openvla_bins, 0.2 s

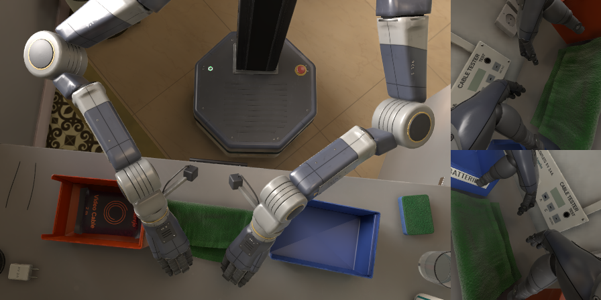R -117 210 971, -12 32 94, 53 82 -21, 96, tips 15 -12 123, 21 106 124, 4 106 125, -12 107 122, -28 104 103. L 43 234 966, 11 34 94, 68 -71 18, 96, tips 15 12 123, 21 -106 124, 4 -106 125, -12 -106 121, -28 -104 102. Camera 1067, 0 -19 -98

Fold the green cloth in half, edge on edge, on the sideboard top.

130 127 131 133 133 132 254 128 128 128 128 128 128 128 128 128 128 128 128 128 128 128 127 127 131 134 124 124 255 128 128 128 128 128 128 128 128 128 128 128 128 128 128 128
